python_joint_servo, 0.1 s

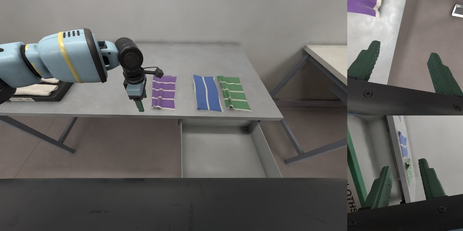R joints 30 72 -118 134 -113 -90 25, 150 -245 857, 94 33 -3, 3 1 100, 38. L joints 121 29 -101 92 95 -82 -28, 530 133 914, -1 1 -100, -100 1 1, 69. Torso joints 414. Base. Head 0 55. Camera 182 0 1309, 57 0 -82, 0 -100 0
right.servo_j([0.524, 1.257, -2.057, 2.331, -1.968, -1.572, 0.434])
right.gripper.move(0.038)
left.servo_j([2.114, 0.506, -1.768, 1.612, 1.651, -1.427, -0.485])
left.gripper.move(0.069)
torso.move(0.414)
base.move(0.000, 0.000, 0.000)
head.move(-0.001, 0.960)

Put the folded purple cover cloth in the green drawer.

right.servo_j([0.592, 1.266, -1.973, 2.393, -1.833, -1.508, 0.424])
right.gripper.move(0.042)
head.move(0.000, 0.959)
